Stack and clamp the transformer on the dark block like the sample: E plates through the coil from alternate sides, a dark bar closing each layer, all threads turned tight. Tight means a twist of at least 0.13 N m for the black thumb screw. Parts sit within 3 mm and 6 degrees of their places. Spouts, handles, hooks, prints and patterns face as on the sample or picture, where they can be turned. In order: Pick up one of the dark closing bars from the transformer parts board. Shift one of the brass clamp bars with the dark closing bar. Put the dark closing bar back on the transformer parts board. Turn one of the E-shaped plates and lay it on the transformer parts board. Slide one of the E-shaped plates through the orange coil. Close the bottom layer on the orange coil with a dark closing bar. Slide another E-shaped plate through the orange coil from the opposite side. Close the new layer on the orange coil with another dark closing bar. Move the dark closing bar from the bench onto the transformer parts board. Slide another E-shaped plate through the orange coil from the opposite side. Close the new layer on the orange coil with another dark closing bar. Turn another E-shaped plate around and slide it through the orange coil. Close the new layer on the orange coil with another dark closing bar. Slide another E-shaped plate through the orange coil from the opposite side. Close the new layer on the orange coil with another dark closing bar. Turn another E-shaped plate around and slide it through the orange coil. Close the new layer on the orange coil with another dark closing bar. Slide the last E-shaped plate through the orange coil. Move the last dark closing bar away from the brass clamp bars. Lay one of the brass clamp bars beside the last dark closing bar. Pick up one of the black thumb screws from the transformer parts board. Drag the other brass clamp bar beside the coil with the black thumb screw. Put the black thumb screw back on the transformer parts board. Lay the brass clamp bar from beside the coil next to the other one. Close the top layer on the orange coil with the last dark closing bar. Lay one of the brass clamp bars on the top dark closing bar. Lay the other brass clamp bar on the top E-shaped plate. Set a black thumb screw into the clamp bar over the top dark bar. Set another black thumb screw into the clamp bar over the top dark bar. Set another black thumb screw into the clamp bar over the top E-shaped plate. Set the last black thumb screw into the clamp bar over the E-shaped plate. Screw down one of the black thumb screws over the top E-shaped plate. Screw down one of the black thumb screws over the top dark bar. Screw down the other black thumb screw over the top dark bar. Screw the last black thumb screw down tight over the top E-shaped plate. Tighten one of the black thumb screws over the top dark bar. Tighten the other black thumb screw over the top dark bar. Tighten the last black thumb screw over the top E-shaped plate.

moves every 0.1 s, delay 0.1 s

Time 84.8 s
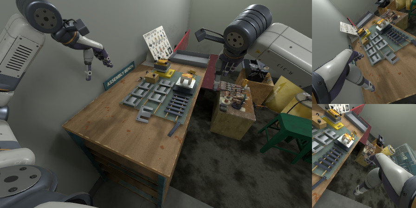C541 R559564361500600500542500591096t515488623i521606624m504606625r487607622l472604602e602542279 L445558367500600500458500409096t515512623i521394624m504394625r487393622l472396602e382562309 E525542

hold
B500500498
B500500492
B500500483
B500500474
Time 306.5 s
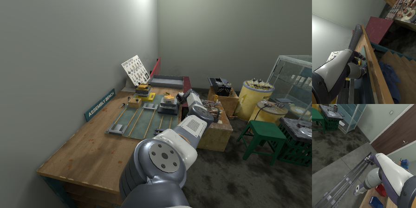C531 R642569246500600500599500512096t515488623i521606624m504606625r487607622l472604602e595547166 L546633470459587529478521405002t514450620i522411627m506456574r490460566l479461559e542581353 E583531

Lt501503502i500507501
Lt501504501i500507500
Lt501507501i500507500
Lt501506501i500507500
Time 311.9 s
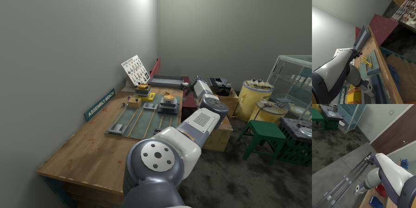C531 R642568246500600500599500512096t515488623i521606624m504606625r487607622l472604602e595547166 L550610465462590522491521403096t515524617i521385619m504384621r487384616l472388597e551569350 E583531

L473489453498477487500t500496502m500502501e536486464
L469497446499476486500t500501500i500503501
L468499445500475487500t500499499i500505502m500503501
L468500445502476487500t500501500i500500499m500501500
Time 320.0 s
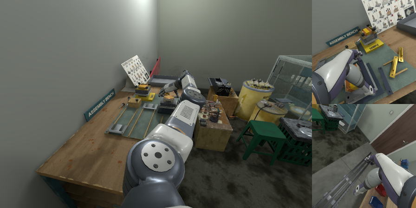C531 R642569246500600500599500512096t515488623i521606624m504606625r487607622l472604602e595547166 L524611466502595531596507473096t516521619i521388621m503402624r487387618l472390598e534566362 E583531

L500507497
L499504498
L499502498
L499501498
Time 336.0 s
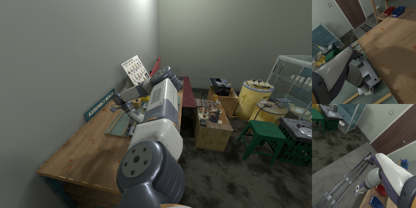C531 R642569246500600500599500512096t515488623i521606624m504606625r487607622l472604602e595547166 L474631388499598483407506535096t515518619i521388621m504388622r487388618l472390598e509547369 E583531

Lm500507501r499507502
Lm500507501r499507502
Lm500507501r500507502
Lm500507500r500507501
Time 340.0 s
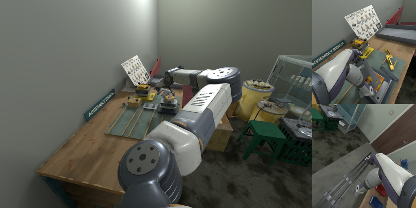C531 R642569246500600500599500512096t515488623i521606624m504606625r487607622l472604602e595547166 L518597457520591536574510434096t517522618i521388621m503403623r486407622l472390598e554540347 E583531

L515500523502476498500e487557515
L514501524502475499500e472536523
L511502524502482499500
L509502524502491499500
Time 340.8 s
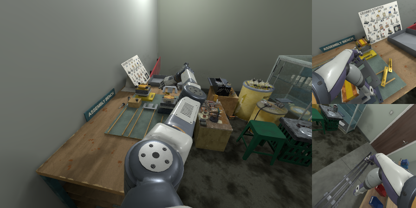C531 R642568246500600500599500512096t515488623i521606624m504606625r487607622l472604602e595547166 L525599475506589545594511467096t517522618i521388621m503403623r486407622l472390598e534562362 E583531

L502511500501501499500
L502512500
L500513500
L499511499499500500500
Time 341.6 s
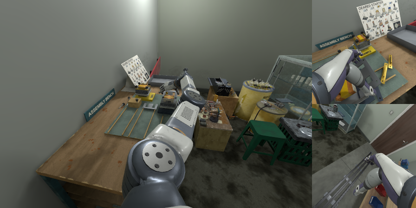C531 R642569246500600500599500512096t515488623i521606624m504606625r487607622l472604602e595547166 L526608474507589545594510467096t517522618i521388621m503403623r486407622l472390598e533567361 E583531

L500500499499500500500
hold
hold
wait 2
L498501499498500501500
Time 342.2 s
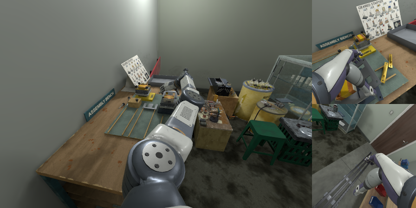C531 R642569246500600500599500512096t515488623i521606624m504606625r487607622l472604602e595547166 L526608474506590544594510466096t517522618i521388621m503403623r486407622l472390598e533567362 E583531

L497502498496501501500
L496502496496501501500
L498501494496501501500
L499501491494501501500
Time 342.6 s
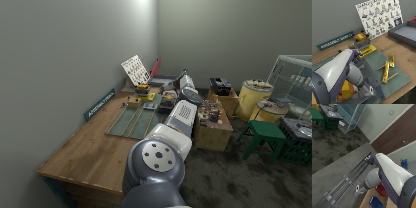C531 R642568246500600500599500512096t515488623i521606624m504606625r487607622l472604602e595547166 L525609473506591540593510465096t517522618i521388621m503403623r486407622l472390598e532567362 E583531

L498501489492500501500
L497502487490500502500
L497502485489500503500
L497503484489500502500
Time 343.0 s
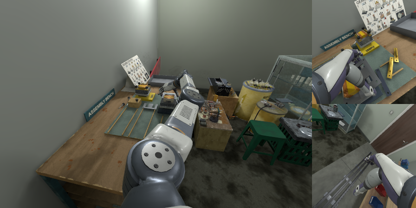C531 R642569246500600500599500512096t515488623i521606624m504606625r487607622l472604602e595547166 L524610469504595530593508464096t517522618i521388621m503403623r486407622l472390598e533566362 E583531

L497503485490500502500
L498502488
L498501490
L499501493499500500500
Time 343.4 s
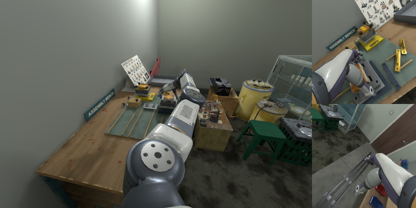C531 R642569246500600500599500512096t515488623i521606624m504606625r487607622l472604602e595547166 L523612463501598518593506463096t517522618i521388621m503403623r487407622l472390598e534566361 E583531

L500501496e504498499
Le501496499
hold
hold
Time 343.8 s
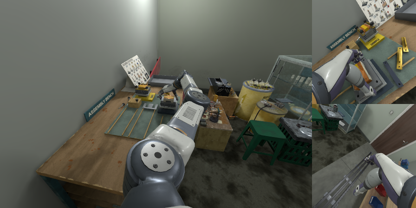C531 R642569246500600500599500512096t515488623i521606624m504606625r487607622l472604602e595547166 L522613461501599517593505463096t517522618i521388621m503403623r487407622l472390598e538567359 E583531

hold
L500499500
Lt500499500m500494500r500495500
Lt500499500m500493499r500493499
Lt499500500m500493499r501493499
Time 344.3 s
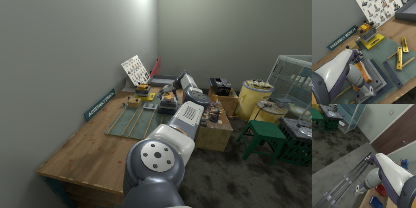C531 R642569246500600500599500512096t515488623i521606624m504606625r487607622l472604602e595547166 L522613461501599517593505463096t517522618i521388621m503402624r487406622l472390598e538566359 E583531

L500500500t500500501m500494499r500495499
Lm500497500r500498500
hold
Lt500499500m500499501r500500501
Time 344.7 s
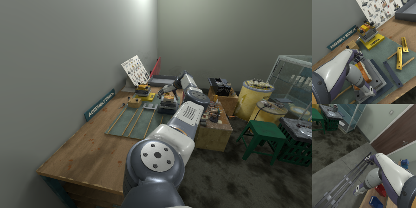C531 R642569246500600500599500512096t515488623i521606624m504606625r487607622l472604602e595547166 L522613461501599517593505463096t517522618i521388621m503394623r487399621l472390598e537566360 E583531

hold
Lr500499501
Lr500498500
hold
Lr500498500
hold
Lt498496501m502495498r501491496
L502496499t498495502
L503492498t498495502
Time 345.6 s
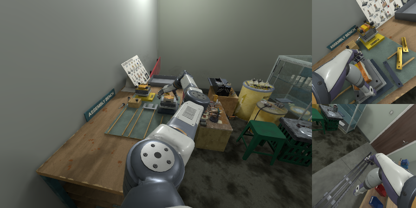C531 R642569246500600500599500512096t515488623i521606624m504606625r487607622l472604602e595547166 L522613461501599517593505463096t517521618i521388621m503392623r487394622l472390598e537566360 E583531

L501490492t498496501m500498500
L499490484501499500500t499499500
L497493474t500501499
L495497467
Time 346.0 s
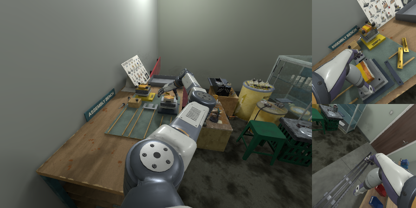C531 R642569246500600500599500512096t515488623i521606624m504606625r487607622l472604602e595547166 L523609457501598518593505463096t514516620i521388621m504387622r488388618l472390598e544566356 E583531

L493499461500499500500e538503466
L491500456500498500500e536501464
L490500451500498501500e534502462
L490500448501498501500e531502461
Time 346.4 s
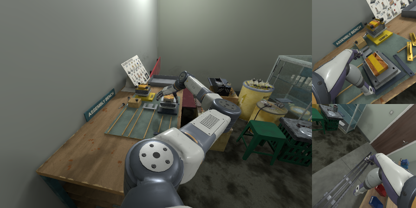C531 R642569246500600500599500512096t515488623i521606624m504606625r487607622l472604602e595547166 L520608442502598519593505464096t515518619i521388621m504387622r488388618l472390598e560567342 E583531

L490500447501497500500
L490501447
L490505448500498500500
L490510449500498501500e517502463
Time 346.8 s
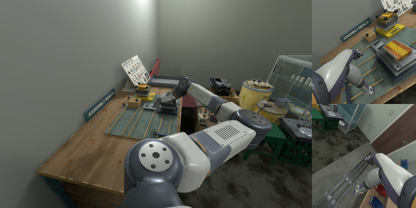C531 R642569246500600500599500512096t515488623i521606624m504606625r487607622l472604602e595547167 L516608420501598520594506467096t515518619i521388621m504387622r488388618l472390598e572568325 E583531

L491518453500498501500e513505466
L492524458500498500500
L493525464500498500500
L494523468
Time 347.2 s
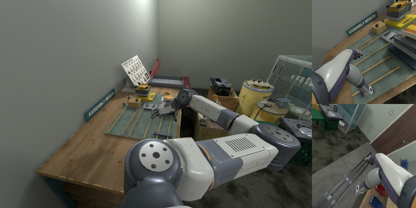C531 R642569246500600500599500512096t515488623i521606624m504606625r487607622l472604602e595547167 L512615400500598521595506469096t515518619i521388621m504387622r488388618l472390598e578571310 E583531

L495520475500499500500
L496517481
L498513488500499500500
L499510494
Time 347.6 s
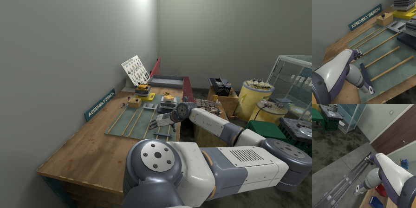C531 R642569246500600500599500512096t515488623i521606624m504606625r487607622l472604602e595547167 L510624389500598522595506471096t515518619i521388621m504387622r488388618l472390598e579575302 E583531

L500506498
L500503500
hold
hold
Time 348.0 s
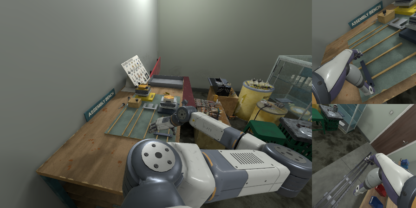C531 R642569246500600500599500512096t515488623i521606624m504606625r487607622l472604602e595547166 L510627387500598521596506471096t515518619i521388621m504387622r488388618l472390598e579577300 E583531

hold
L500504500
L500508500
L500510500
L500509500
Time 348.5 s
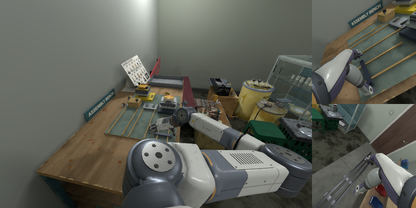C531 R642569246500600500599500512096t515488623i521606624m504606625r487607622l472604602e595547166 L510628387500598521596506471096t515518619i521388621m504387622r488388618l472390598e579578300 E583531

L499506500
L498503500
L498501501
hold
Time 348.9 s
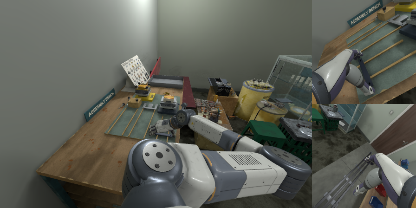C531 R642569246500600500599500512096t515488623i521606624m504606625r487607622l472604602e595547166 L509631387500598521596506471096t515518619i521388621m504387622r488388618l472390598e578579300 E583531

hold
hold
Lm500509502
hold
Lm500509501
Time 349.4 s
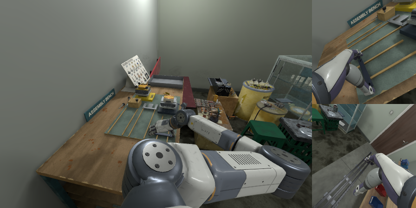C531 R642569246500600500599500512096t515488623i521606624m504606625r487607622l472604602e595547166 L509631388500598521596506471096t515518619i521388621m504392623r488388618l472390598e578579300 E583531

Lm500509501
Lm500509501
Lm499509500
Lm499509500
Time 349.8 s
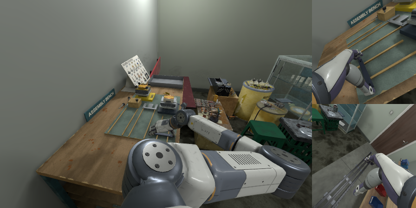C531 R642569246500600500599500512096t515488623i521606624m504606625r487607622l472604602e595547166 L509631388500598521596506471096t515519619i521388621m504400624r488388618l472390598e578579300 E583531

Lt500499501m499509500
Lm500509500
Lm501508500
Lt499497501
hold
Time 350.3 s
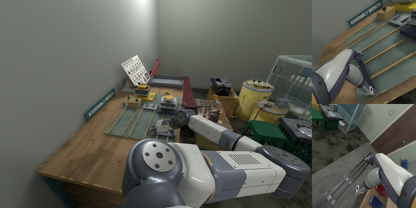C531 R642569246500600500599500512096t515488623i521606624m504606625r487607622l472604602e595547166 L509631388500598521596506471096t516521619i521388621m503402624r488388618l472390598e578579301 E583531

L500499500
L500494502
L501489505
L502486514
L504486523
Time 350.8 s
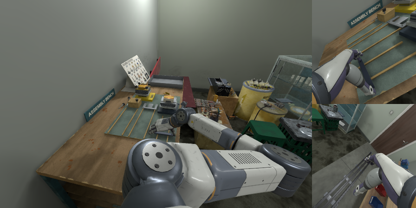C531 R642569246500600500599500512096t515488623i521606624m504606625r487607622l472604602e595547166 L509629388500598521596506471096t516520619i521388621m503402624r488388618l472390598e578578301 E583531

L506485533
L507485540e493492530
L508484545e490492534
L509482548e488492535
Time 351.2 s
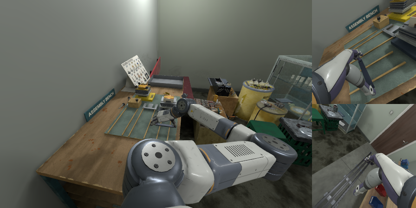C531 R642569246500600500599500512096t515488623i521606624m504606625r487607622l472604602e595547166 L512623401500598521596506471096t516520619i521388621m503402624r488388618l472390598e576576311 E583531

L508483548e485494536
L508483548e483493536
L508483547501500500500e481493535
L508483545e480492533
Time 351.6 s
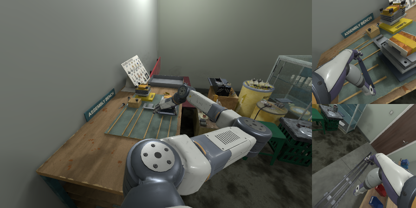C531 R642569246500600500599500512096t515488623i521606624m504606625r487607622l472604602e595547166 L515616421500598521596506472096t516520619i521388621m503402624r488388618l472390598e570573326 E583531

L508485540
L507487535
L506492529
L504496523
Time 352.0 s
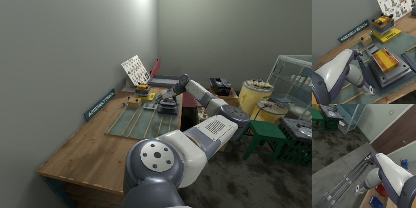C531 R642569246500600500599500512096t515488623i521606624m504606625r487607622l472604602e595547166 L519609439499598521596507472096t516520619i521388621m503402624r488388618l472390598e562570340 E583531

L503500515
L501504508
L501504503
L500502501
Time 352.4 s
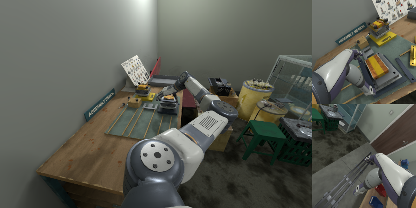C531 R642569246500600500599500512096t515488623i521606624m504606625r487607622l472604602e595547166 L520609446499598521596507472096t516520619i521388621m503402624r488388618l472390598e556570345 E583531

hold
L500500500500499500500
L500500500
hold
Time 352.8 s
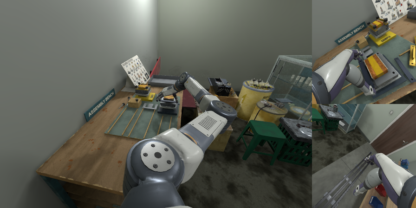C531 R642569246500600500599500512096t515488623i521606624m504606625r487607622l472604602e595547166 L520610446500598522596507472096t516520619i521388621m503402624r488388618l472390598e556570346 E583531

hold
L501503502499502499500
L501507503499503499500
L501507503
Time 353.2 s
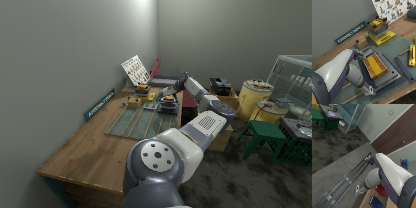C531 R642569246500600500599500512096t515488623i521606624m504606625r487607622l472604602e595547167 L520611447501598521595506471096t516520619i521388621m503402624r488388618l472390598e556570346 E583531

L501506502
hold
L500501501
hold
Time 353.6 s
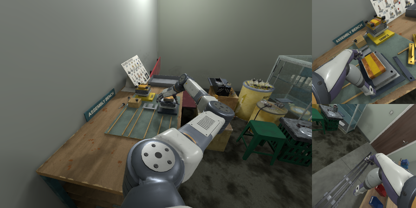C531 R642569246500600500599500512096t515488623i521606624m504606625r487607622l472604602e595547166 L520613447501598521595506470096t516520619i521388621m503402624r488388618l472390598e555571346 E583531

hold
hold
L501500500
hold
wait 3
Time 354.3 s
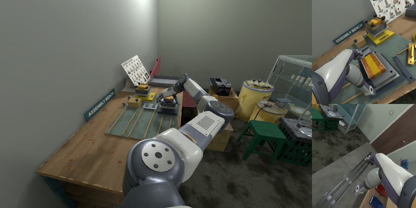C531 R642569246500600500599500512096t515488623i521606624m504606625r487607622l472604602e595547166 L520613448501598521595506470096t516520619i521388621m503402624r488388618l472390598e555571347 E583531

Lt500499500m500491499r500504503
Lt500499500
Lt500501500m500491499r500505503
Lt500501500m500495500
L500500500m500499501
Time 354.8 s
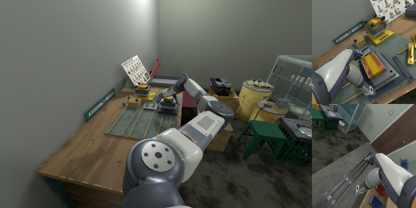C531 R642569246500600500599500512096t515488623i521606624m504606625r487607622l472604602e595547166 L521613448501598521595506470096t516521619i521388621m503393623r488392621l472390598e555571347 E583531

Lm501500502
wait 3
L502496500t499497501m500496497r500494497
L503491499499501500500
L501490500499506500500r500495497e505489497
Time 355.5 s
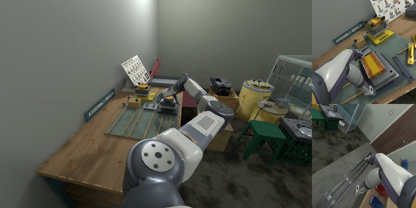C531 R642569246500600500599500512096t515488623i521606624m504606625r487607622l472604602e595547166 L521612448501598521595506470096t516520619i521388621m504391625r488392621l472390598e555571347 E583531

L496492501500512499500
L490498503499517498500
L485504504499520497500
L481508506498524497500
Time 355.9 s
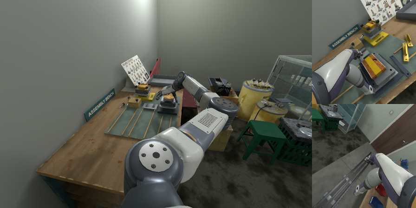C531 R642568246500600500599500512096t515488623i521606624m504606625r487607622l472604602e595547167 L520609448505598519590504456096t515518620i521388621m504388622r488387618l472390598e556566346 E583531

L479509507498527497500
L477509508498530497500
L475510508497533497500
L474511509497534498500e460472527
